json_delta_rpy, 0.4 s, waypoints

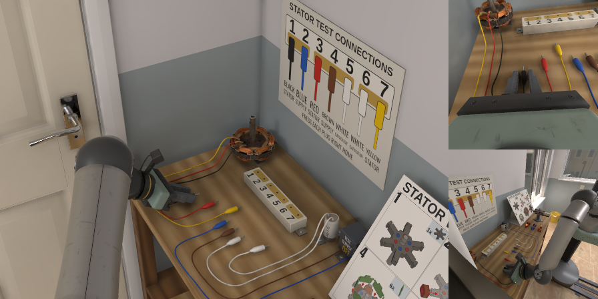R 614 -429 835, 1 -83 -56, -100 0 0, 21. Camera -467 28 1859, 71 -37 -60, -47 -88 -2

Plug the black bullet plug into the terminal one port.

{"arm": {"position": {"x": -0.1, "y": 0.0, "z": -3.0}, "grip": 0.00}}
